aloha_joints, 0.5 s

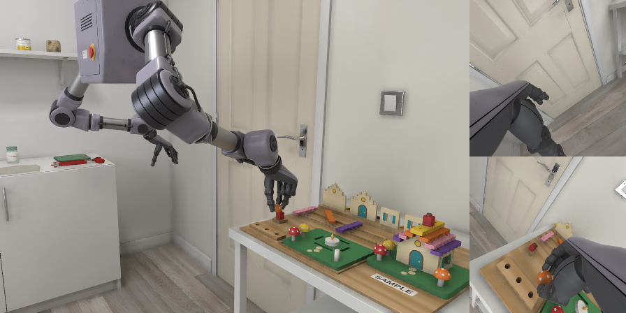R joints -41 51 119 28 -33 16, 312 -407 901, 1 0 -100, 97 25 1, 24, tips 15 27 124, 22 66 125, 5 66 125, -12 42 56, -28 39 52. L joints -32 33 119 15 -48 21, 329 387 892, 0 1 -100, -100 0 0, 96, tips 15 12 123, 26 -105 124, 5 -106 125, -16 -106 122, -40 -102 103. Torso joints 575. Base. Camera -386 -1149 1237, 58 79 -18, 81 -59 1
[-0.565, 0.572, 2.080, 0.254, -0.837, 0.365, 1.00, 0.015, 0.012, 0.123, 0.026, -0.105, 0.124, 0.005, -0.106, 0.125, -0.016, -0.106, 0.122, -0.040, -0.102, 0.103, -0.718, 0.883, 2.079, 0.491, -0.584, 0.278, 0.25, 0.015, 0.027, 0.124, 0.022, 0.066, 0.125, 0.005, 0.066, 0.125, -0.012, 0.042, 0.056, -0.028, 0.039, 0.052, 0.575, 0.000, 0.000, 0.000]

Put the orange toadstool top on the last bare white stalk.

[-0.564, 0.566, 2.081, 0.253, -0.840, 0.360, 1.00, 0.015, 0.012, 0.123, 0.026, -0.105, 0.124, 0.005, -0.106, 0.125, -0.016, -0.106, 0.122, -0.040, -0.102, 0.103, -0.723, 0.890, 2.078, 0.487, -0.578, 0.285, 0.10, 0.016, 0.037, 0.122, 0.022, 0.061, 0.124, 0.005, 0.061, 0.123, -0.012, 0.042, 0.056, -0.027, 0.039, 0.052, 0.575, -0.001, -0.053, 0.000]
